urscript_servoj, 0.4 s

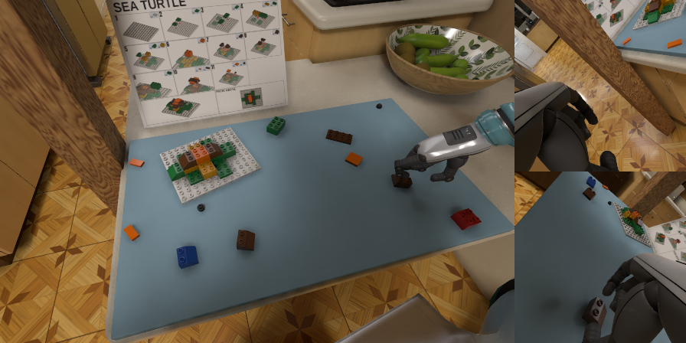R joints 79 111 -87 111 131 -52 -78, 340 -460 53, 0 0 -100, 53 85 0, 26, tips 16 18 106, 17 75 107, 7 44 74. L joints 95 101 -80 129 90 -52 3, 430 382 135, 0 0 -100, -91 42 0, 26, tips 16 -18 106, 16 -76 108, 6 -44 74. Torso joints 172. Base. Head -24 52. Camera 198 -30 471, 56 -25 -79, -41 -91 0
servoj([1.3724, 1.9298, -1.5204, 1.9458, 2.2813, -0.8997, -1.3668]) # right
rq_move(186) # right
set_thumb([0.016, 0.018, 0.106]) # right
set_index([0.017, 0.075, 0.107]) # right
set_middle([0.007, 0.044, 0.074]) # right
servoj([1.6630, 1.7702, -1.3979, 2.2431, 1.5726, -0.9084, 0.0518]) # left
rq_move(185) # left
set_thumb([0.016, -0.018, 0.106]) # left
set_index([0.016, -0.076, 0.108]) # left
set_middle([0.006, -0.044, 0.074]) # left
set_torso([0.172])
set_base([0.000, 0.000, 0.0000])
set_head([-0.4188, 0.9091])

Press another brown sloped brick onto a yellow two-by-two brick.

servoj([1.3496, 1.8437, -1.5455, 1.9101, 2.2589, -0.8323, -1.3535]) # right
set_index([0.016, 0.076, 0.107]) # right
set_middle([0.007, 0.043, 0.074]) # right
servoj([1.6634, 1.7700, -1.3977, 2.2441, 1.5721, -0.9087, 0.0529]) # left
rq_move(184) # left
set_middle([0.006, -0.043, 0.074]) # left
set_base([0.000, 0.000, 0.0001])
